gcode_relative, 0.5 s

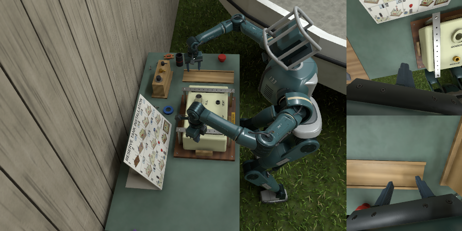R 508 -359 82, 0 -1 -100, 99 16 0, 58. L 490 331 291, 0 0 -100, -51 -86 0, 0. Base. Camera 474 1233 1593, 8 -62 -78, -100 -3 -8

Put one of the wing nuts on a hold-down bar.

T2 G91 G1 X0.0 Y0.0 Z0.0 A0.0 B0.0 C0.0 S0.1
M100 (base) -4.4 -75.2 3.1
